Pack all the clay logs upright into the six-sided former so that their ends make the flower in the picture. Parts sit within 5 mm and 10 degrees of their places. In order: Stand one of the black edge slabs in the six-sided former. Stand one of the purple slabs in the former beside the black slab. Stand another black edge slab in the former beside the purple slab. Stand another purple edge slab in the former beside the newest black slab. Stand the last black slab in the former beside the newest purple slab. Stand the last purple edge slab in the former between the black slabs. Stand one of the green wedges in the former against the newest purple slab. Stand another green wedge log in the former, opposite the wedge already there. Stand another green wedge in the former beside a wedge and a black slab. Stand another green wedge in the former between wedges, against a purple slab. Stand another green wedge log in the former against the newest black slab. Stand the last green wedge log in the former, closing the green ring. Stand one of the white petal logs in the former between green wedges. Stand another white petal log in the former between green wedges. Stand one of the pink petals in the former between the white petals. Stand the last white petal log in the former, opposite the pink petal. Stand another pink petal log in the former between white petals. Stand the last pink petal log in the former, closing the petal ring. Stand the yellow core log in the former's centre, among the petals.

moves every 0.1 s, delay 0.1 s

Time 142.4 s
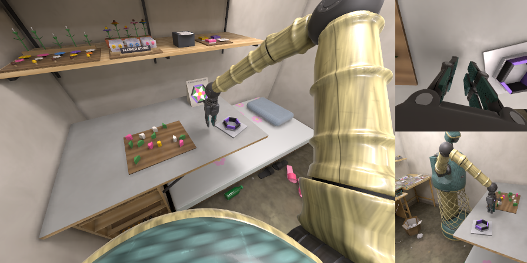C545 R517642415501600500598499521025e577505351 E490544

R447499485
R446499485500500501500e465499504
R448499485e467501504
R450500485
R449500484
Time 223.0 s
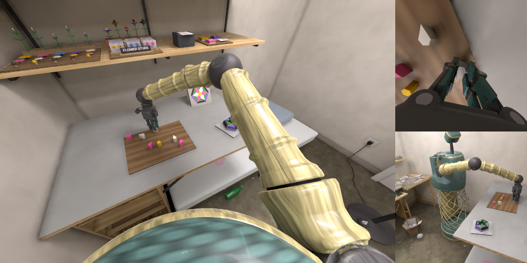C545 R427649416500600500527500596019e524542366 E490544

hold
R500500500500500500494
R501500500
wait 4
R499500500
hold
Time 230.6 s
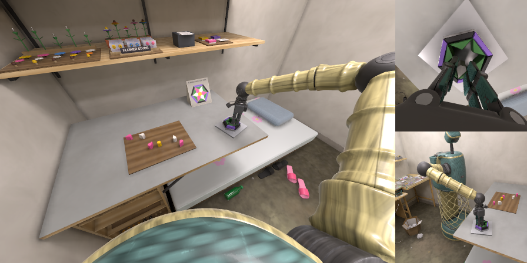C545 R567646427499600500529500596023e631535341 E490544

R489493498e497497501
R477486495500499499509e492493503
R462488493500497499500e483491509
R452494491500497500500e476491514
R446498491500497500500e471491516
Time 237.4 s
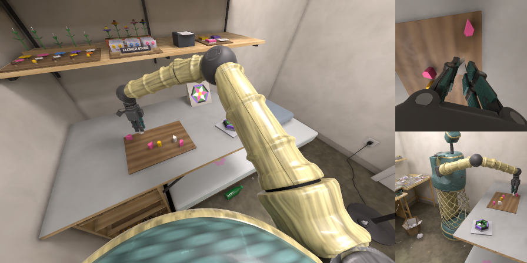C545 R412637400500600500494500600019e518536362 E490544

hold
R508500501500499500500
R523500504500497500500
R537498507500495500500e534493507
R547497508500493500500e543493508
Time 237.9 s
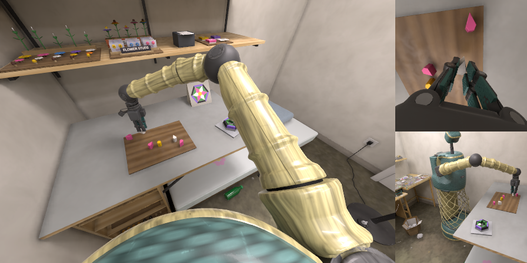C545 R417637400500600500492500600019e522535363 E490544

R552498510500493500500e547492506
R553499510500493499500e547493504
R553499510500492499500e547496503
R552499510499492500500e546496501
R554498510499493500500e547496499
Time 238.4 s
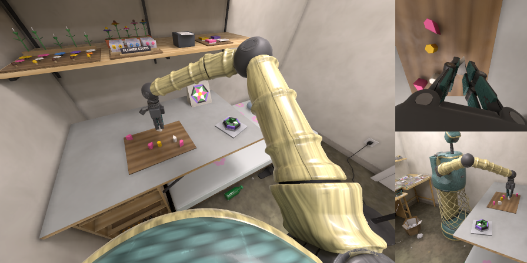C545 R444637405500600501479499598019e547531366 E490544

R554498510500493499500e547497497
R553499509500493499500e545499496
R552499509500493499500e545500495
R553498510500493499500e545500493
R554498510500493499500e544500491
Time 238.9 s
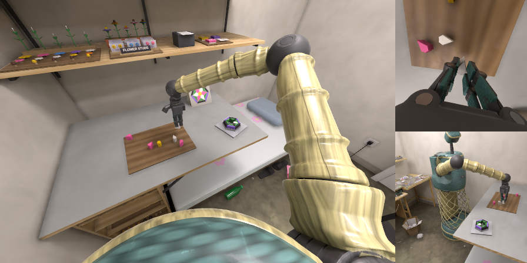C545 R476636411500600500464499593019e578530363 E490544

R554498510500492500500e544502490
R552498510500492500500e542503489
R552499509499493499500e539505489
R552499510500493499500e538506488
R554499510500493499500e540505485
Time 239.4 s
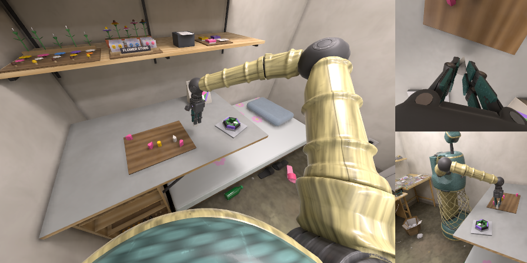C545 R502635416499600500453500588019e597531359 E490544

R554498510500493499500e538505484
R552498509500493500500e536506484
R552498510500493500500e535507483
R552499510500492499500e533508483
R552499510500492499500e531508483
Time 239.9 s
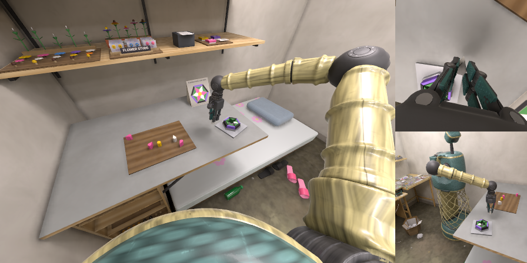C545 R531635421499600500441499581019e618535350 E490544

R550499509500494499500e528506483
R545500507500494499500e524507485
R534504505500495499500e518508489
R520508504
R508509502500499499500
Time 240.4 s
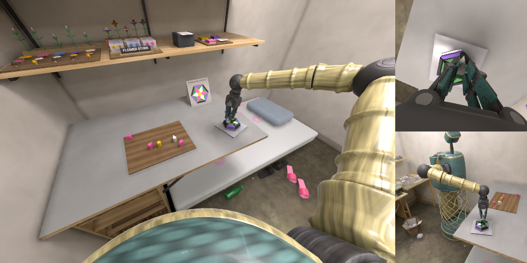C545 R557636426500600500431500573019e633540341 E490544

R502505500
hold
R499500500
hold
hold
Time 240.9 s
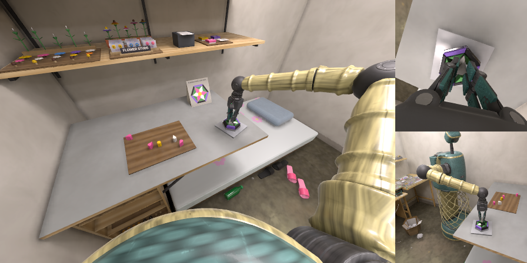C545 R559638427500600500431500572019e633541341 E490544

hold
R499499499
hold
hold
R500501499500500501500
R500503499
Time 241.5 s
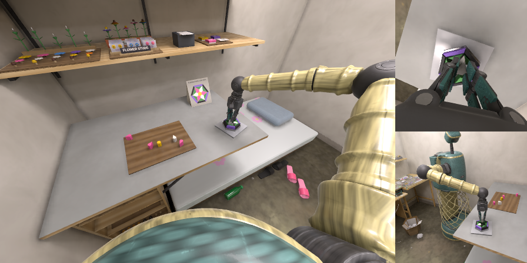C545 R559638426500600500431500572019e633541341 E490544

R500505499
R500506499
R501508499
R501509499
R500510500
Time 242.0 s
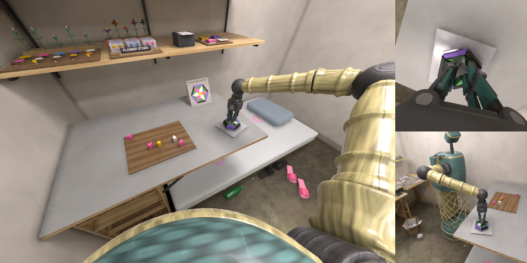C545 R559642426499600500431500572019e633542342 E490544

R499510500
R498507499500501500500
R497503497
R497500497
R498499498
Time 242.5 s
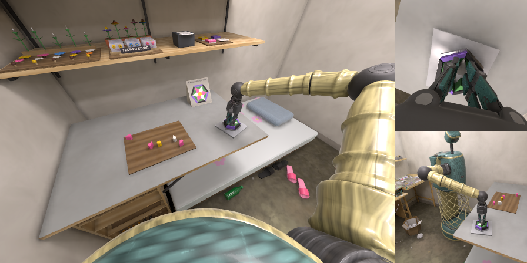C545 R558646425499600500431500573019e632543343 E490544

R499500499
R499501500
R499501500
hold
hold
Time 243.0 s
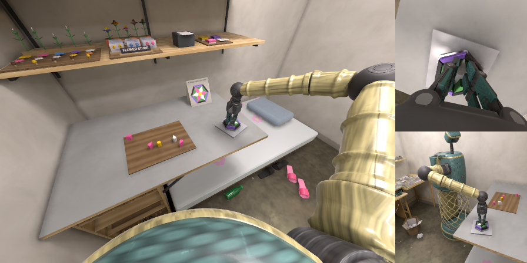C545 R558646425499600500431500573019e632543343 E490544

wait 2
R499500500500500500510
R499499500500500500504
R501499499
R501500499
hold
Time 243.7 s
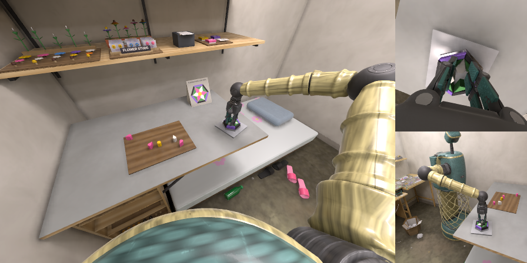C545 R558646425499600500431500573029e632543343 E490544

hold
hold
R499500500
R499500500
hold
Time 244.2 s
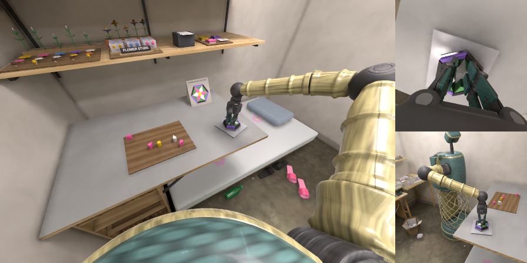C545 R558646425499600499431500573023e632543343 E490544

R500499499
hold
hold
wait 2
R498499500
Re501503500
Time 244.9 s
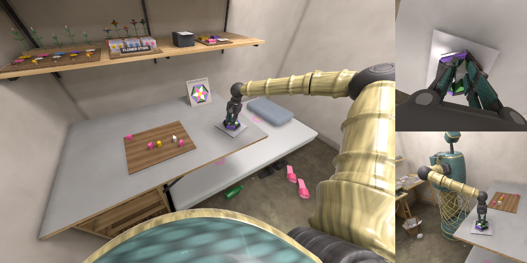C545 R558646425499600500431500573023e632543343 E490544

hold
hold
hold
R489492495500499500500
R477486489501497499509
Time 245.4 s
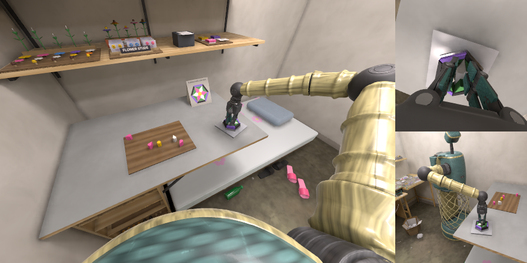C545 R558646425499600500431500573023e632544343 E490544

R464488482501494499500e488490506
R454494478500492500500e483492510
R450499476499492500500e479493513
R449500475500492500500e476493514
R449499475500492500500e475494514
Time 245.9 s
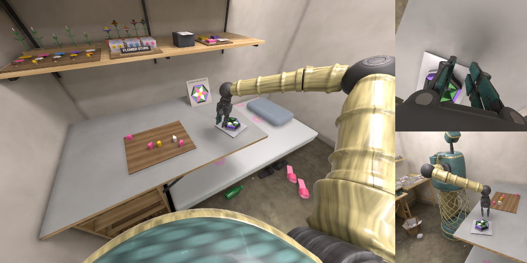C545 R536642414500600500423500564032e622538348 E490544

R450498475500491501500e473494514
R450499475499491501500e471493514
R449499475499492500500e468494515
R449499476500492500500e466496515
R450499476500492501500e467495513
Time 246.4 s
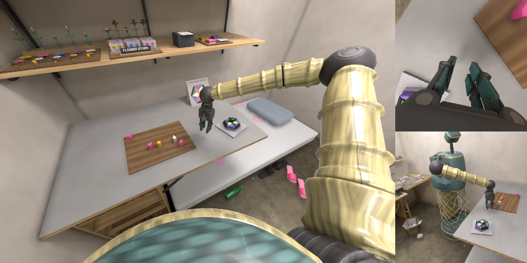C545 R508642401501600500414500551032e605534356 E490544

R451499475500491501500e465496513
R451499475500491501500e463496512
R454501478500493500500e465498511
R460501481500494500500e469499509
R472504486499495501500e477502507
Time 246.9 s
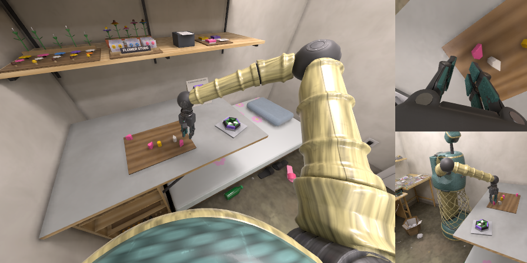C545 R483642389501600500407500537032e586532362 E490544

R483507491499497501500e486504505
R492506496e493504503
R497503499e498502501
R500501499e501501500
hold
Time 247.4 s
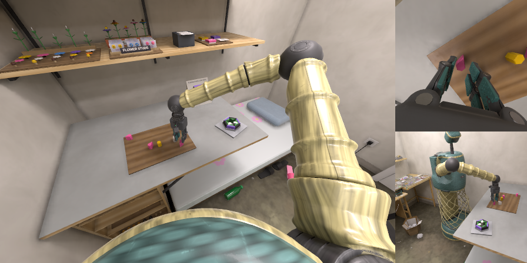C545 R476644385500600500406500534032e581533364 E490544

R500500500
hold
R501500500
R501504500
R500509499501499500500
R499511499
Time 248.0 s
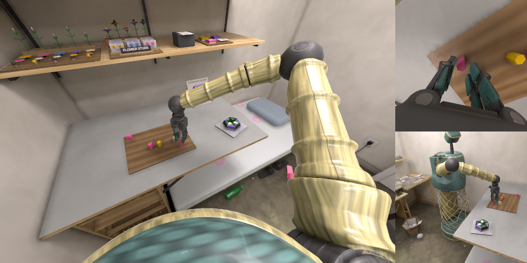C545 R476645385500600500406500534032e581534364 E490544

R500510499
R501506500
hold
hold
R499500500500500500482
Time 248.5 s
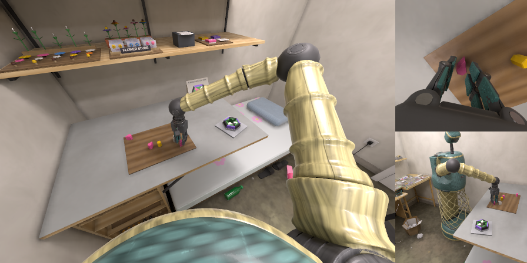C545 R476649385500600500406500533032e580535365 E490544

hold
hold
hold
hold
R499500499500500500494
hold
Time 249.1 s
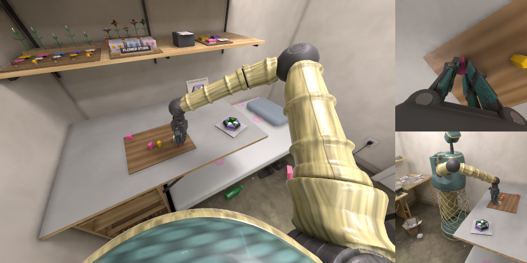C545 R476649385500600500406500533018e580535365 E490544

hold
R500500500
hold
hold
R502500500
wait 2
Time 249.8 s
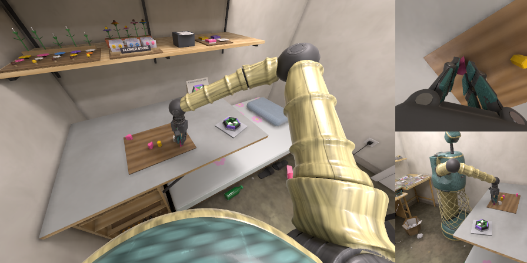C545 R477649385500600500406499533018e581535365 E490544

hold
R500490500e503498499
R500480500e506492496
R500473500e506488494
R499472499e505488494
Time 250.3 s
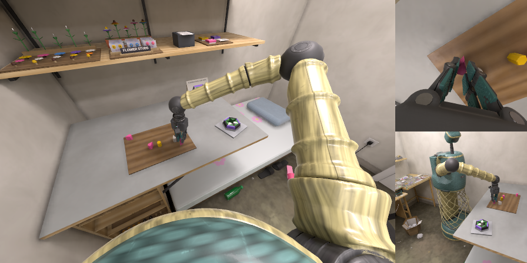C545 R477644385500600501406499533018e582534364 E490544

R499482499
hold
hold
hold
hold
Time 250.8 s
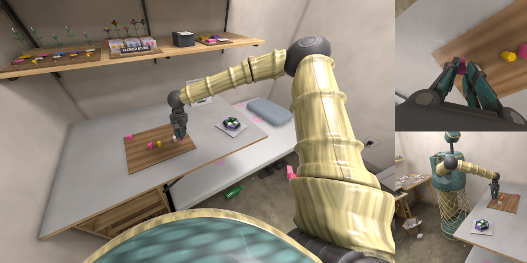C545 R477637385500600500406500533018e583530362 E490544

hold
hold
R499499500
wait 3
R512500505500498500500
R526499512500495500500
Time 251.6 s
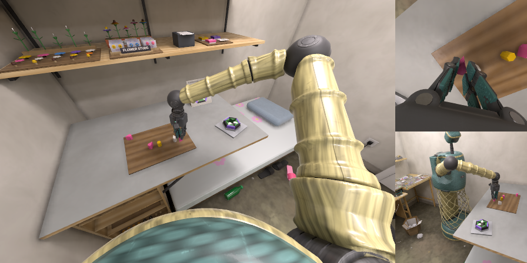C545 R477637385500600500405500532018e583530362 E490544

R538498517499493500500e534506492
R544498519500492499500e539507490
R546499520500492499500e539508489
R545498520500492499500e538506487
R546498521500492499500e534507487
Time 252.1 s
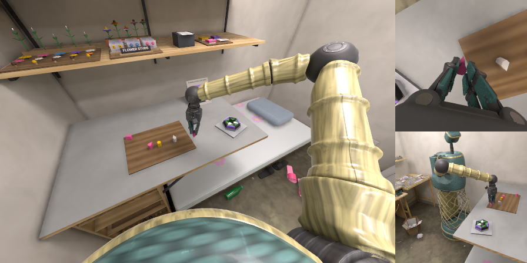C545 R499637395500600500402500519018e601533358 E490544

R548498521500492500500e535507485
R547498521500492500500e533508485
R546498520501492499500e531508485
R546498520501492499500e528507485
R546498521500492499500e528507484
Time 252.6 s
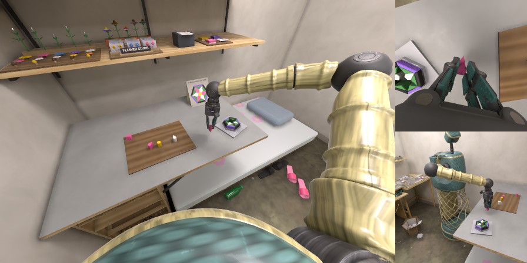C545 R524636406500600500400500504018e620538349 E490544

R546497521500492499500e525508485
R546498520500492499500e524508485
R545498520500492500500e521507486
R544498519501492499500e519507487
R540499518501492499500e516508489
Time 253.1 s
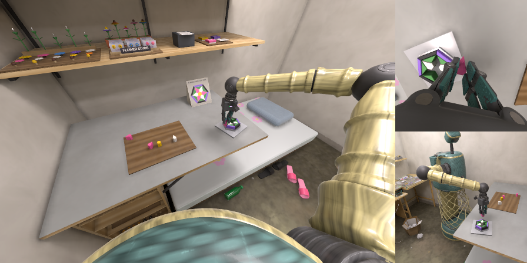C545 R549635417499600499401499488018e634542341 E490544

R534501516500493499500e512507492
R522506510
R511509505500498499500
R504507501501499500500
R500503500
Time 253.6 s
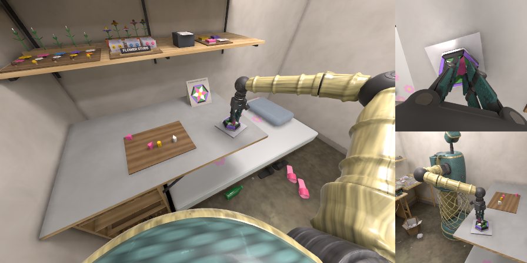C545 R563638423500600500402500479018e639546337 E490544

hold
hold
R498500500
hold
hold
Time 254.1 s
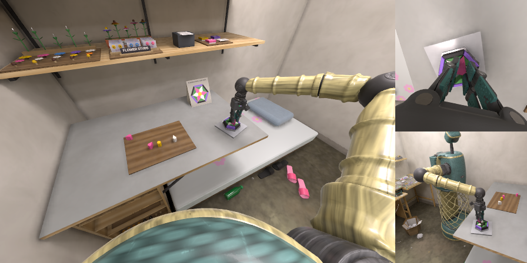C545 R563638423500600500402500479018e639546338 E490544

hold
R500501499
R500503499500500501500
R500505500
R500506500
R499508500
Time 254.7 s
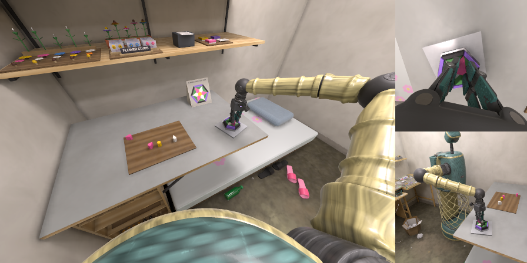C545 R563640424499600500402499479018e639547338 E490544

R499510499
R500511499
R501511499
R500509499
R499505500
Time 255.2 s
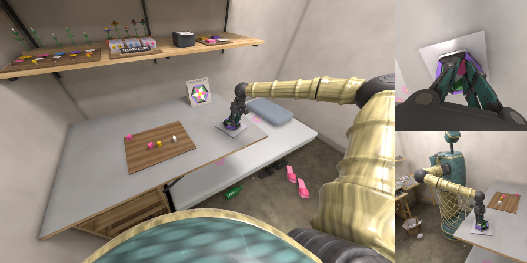C545 R563646423499600500402499479018e639549339 E490544

hold
R498500500
hold
hold
R499501500500500501510
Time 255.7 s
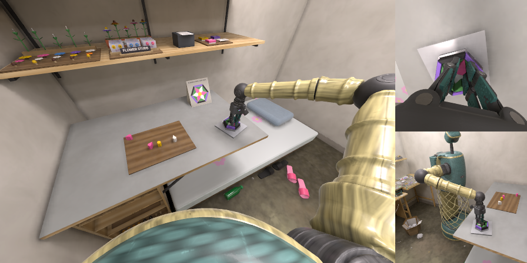C545 R563646424499600500402499479018e638549339 E490544

R499501500500500501504
hold
hold
R499501499
R500501499
hold
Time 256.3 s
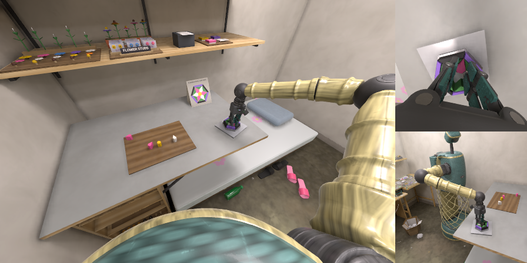C545 R563646424499600500402499479022e639549339 E490544

hold
R490493496500500499500e498498501
R477487492500498499510e492494505
R462488488500497499500e485491510
R452494484500496499500e479492515
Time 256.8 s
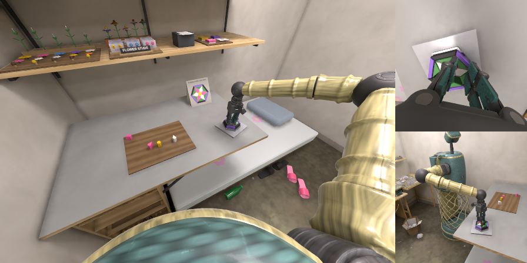C545 R556643421500600500403500477032e637547340 E490544

R447498483500496500500e474492518
R446499483500495500500e473493518
R447499484500495500500e471494518
R447499483500496501500e469494518
R446499483500496501500e467494518
